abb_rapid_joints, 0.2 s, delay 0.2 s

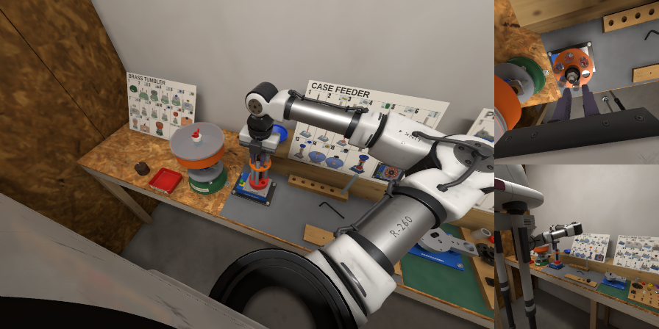R joints 42 103 -85 121 104 -88 79, 622 143 216, 0 0 -100, 2 -100 0, 21. Torso joints 664. Base. Camera 242 29 669, 60 24 -77, 37 -93 0
MoveAbsJ [41.7,102.8,-84.8,121.3,103.6,-87.5,79.0], vmax, fine, tool0;
g_MoveTo 21.1;
Set_torso [664.1];
Set_base [0.0,0.0,0.0];

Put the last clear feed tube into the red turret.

MoveAbsJ [48.3,103.2,-79.0,119.2,106.9,-92.7,65.9], vmax, fine, tool0;
g_MoveTo 24.1;
Set_base [0.0,0.1,0.0];
